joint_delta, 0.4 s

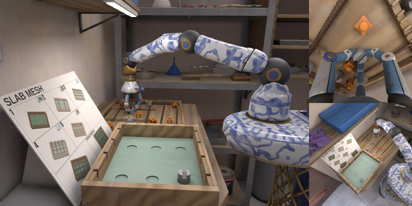R joints 21 66 -13 47 13 67 -47, 633 -277 30, 1 0 -100, 96 27 1, 27, tips 0 -23 146, 18 11 146, -18 11 145. Torso joints 527. Base. Camera 449 910 390, 5 -96 -26, -100 -5 1

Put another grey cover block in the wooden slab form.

R498488500506499506501485t500518491i477486486m522487487
